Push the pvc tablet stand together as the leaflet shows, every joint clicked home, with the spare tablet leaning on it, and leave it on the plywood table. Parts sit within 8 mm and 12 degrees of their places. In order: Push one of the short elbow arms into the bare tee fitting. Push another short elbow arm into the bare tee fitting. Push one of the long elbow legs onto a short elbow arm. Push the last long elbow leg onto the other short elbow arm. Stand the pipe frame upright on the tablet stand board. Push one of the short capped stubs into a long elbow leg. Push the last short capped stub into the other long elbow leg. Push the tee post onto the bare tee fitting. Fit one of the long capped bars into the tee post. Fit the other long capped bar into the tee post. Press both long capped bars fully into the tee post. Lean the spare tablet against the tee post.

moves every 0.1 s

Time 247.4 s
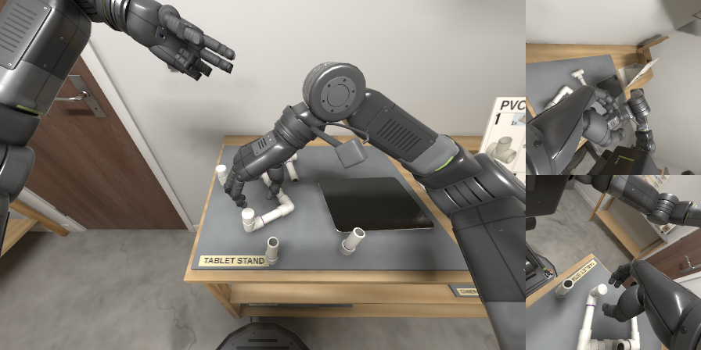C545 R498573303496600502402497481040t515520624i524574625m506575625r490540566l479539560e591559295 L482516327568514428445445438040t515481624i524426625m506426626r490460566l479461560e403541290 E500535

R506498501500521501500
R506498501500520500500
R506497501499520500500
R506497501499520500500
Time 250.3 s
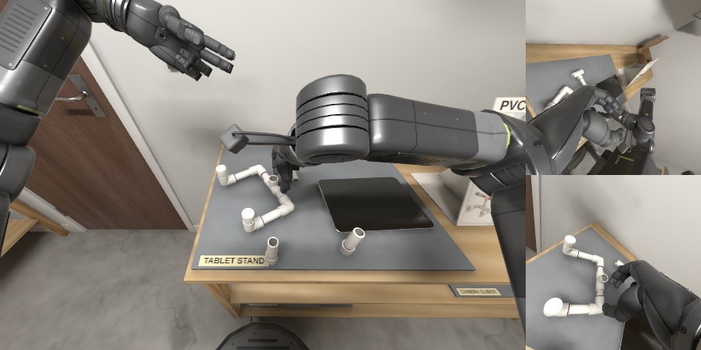C545 R512574317499600503496497600040t515520624i524574625m506575625r490540566l479539560e592541293 L483516327568514428445445438040t515481624i524426625m506426626r490460566l479461560e404541290 E500535

R506504517500521500500e491481500
R506504516500521500500e488480500
R506505516500521500500e488478499
R506505516500520500500e486479499
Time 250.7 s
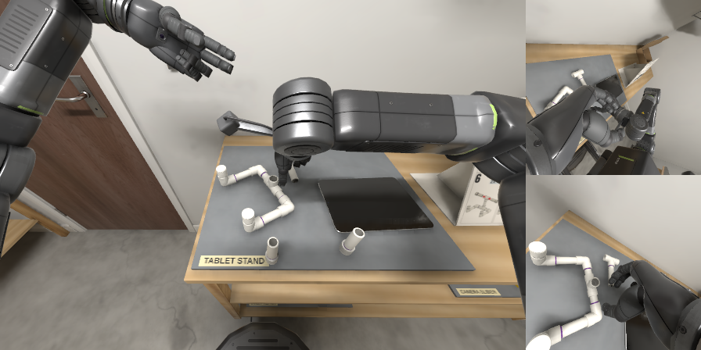C545 R514576324499600502524498597040t515520624i524574625m506575625r490540566l479539560e588534293 L482516327568514428445445438040t515481624i524426625m506426626r490460566l479461560e403542290 E500535

R507505516500520500500e486480499
R506505516500520500500e485485500
R506504517500521500500e483484500
R506505516499521500500e482485500
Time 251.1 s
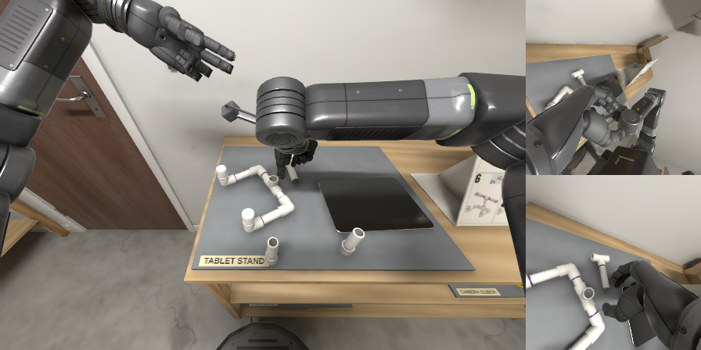C545 R517578331500600502551498586040t515520624i524574625m506575625r490540566l479539560e582526293 L482516327568514428445445438040t515481624i524426625m506426626r490460566l479461560e403541290 E500535

R506504516500521500500e482491502
R507505516500520500500e481492502
R507505517500520500500e481493502
R506505516500520500500e478489500
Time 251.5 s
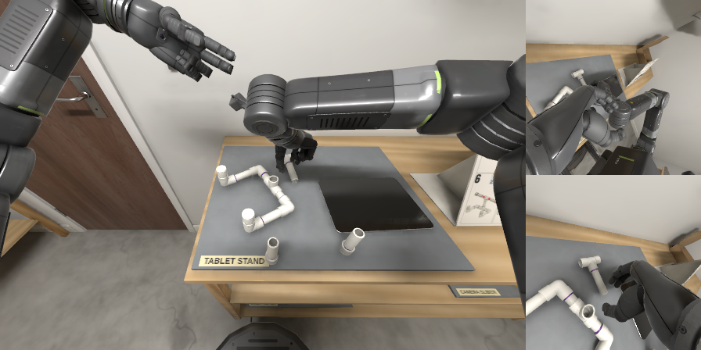C545 R519581337500600501570499571040t515520624i524574625m506575625r490540566l479539560e575522293 L483516327568514428445445438040t515481624i524426625m506426626r490460566l479461560e404542290 E500535

R506504516500521500500e479495502
R506504517500521500500e480501504
R507505517500521501500
R507505516500520500500
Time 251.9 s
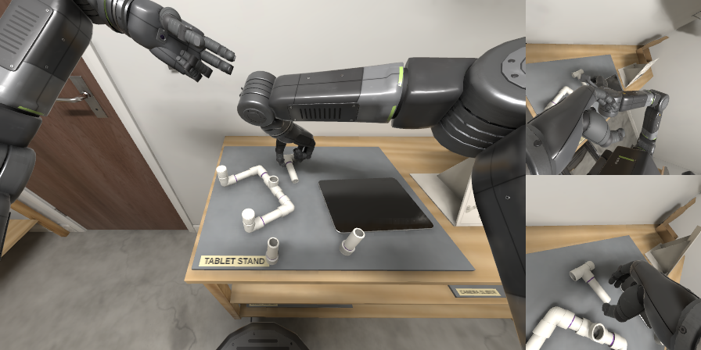C545 R521583345500600501590500545040t515520624i524574625m506575625r490540566l479539560e567522295 L483516327568514428445445438040t515481624i524426625m506426626r490460566l479461560e404542290 E500535

R507505516500520500500
R506505515500519500500
R506504514500518500500
R505503510500514500500
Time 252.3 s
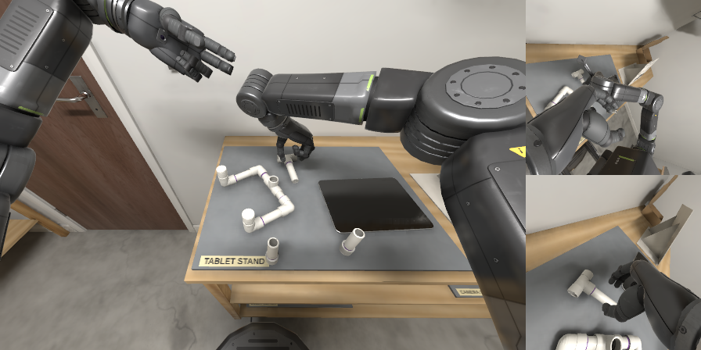C545 R523585351500600500597500523040t515520624i524574625m506575625r490540566l479539560e561527297 L483516327568514428445445438040t515481624i524426625m506426626r490460566l479461560e404542290 E500535

R504501506500509500500
R502500502
hold
R501499499
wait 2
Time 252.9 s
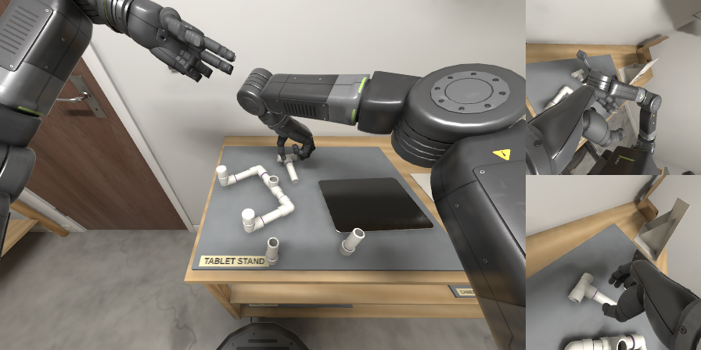C545 R524586353500600500599500515040t515520624i524574625m506575625r490540566l479539560e558529298 L482516327568514428445445438040t515481624i524426625m506426626r490460566l479461560e403542290 E500535

R501504499500501500500
R501510499
R501517499
R501519498e498508503
